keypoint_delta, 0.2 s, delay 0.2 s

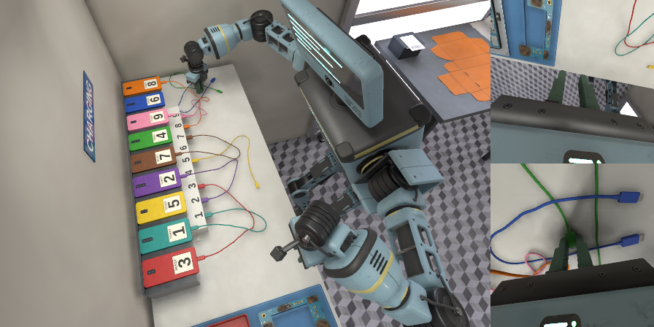R -219 995 1037, -1 100 -1, 47 2 88, 15. L 143 765 201, -1 100 -2, -27 2 96, 23. Base. Camera 1857, 0 85 53, 100 0 0

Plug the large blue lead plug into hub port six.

R500501500494500490505500511 L500500500 B500500500
